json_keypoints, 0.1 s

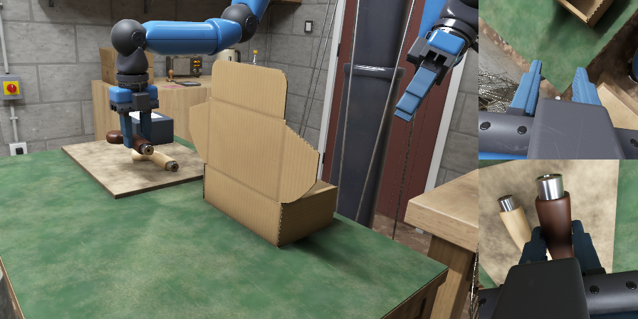R 569 -271 916, -4 1 -100, 97 -22 -4, 34. L 414 255 1061, 46 -23 -86, -88 -25 -41, 40. Base. Camera 1095 429 1179, -75 -57 -33, -62 78 6
{"right": {"points": [574.2, -271.9, 1035.4, 542.9, -264.8, 916.8, 595.0, -276.8, 914.3]}, "left": {"points": [358.6, 282.0, 1163.5, 387.8, 247.3, 1048.4, 440.6, 262.2, 1073.0]}, "base": [0.0, 0.0, 0.000]}

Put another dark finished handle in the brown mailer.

{"right": {"points": [535.0, -255.4, 1061.6, 508.8, -248.1, 942.9, 549.5, -260.2, 940.7]}, "left": {"points": [358.0, 282.1, 1163.7, 387.3, 247.3, 1048.6, 440.0, 262.3, 1073.2]}, "base": [-0.2, 0.1, 0.000]}
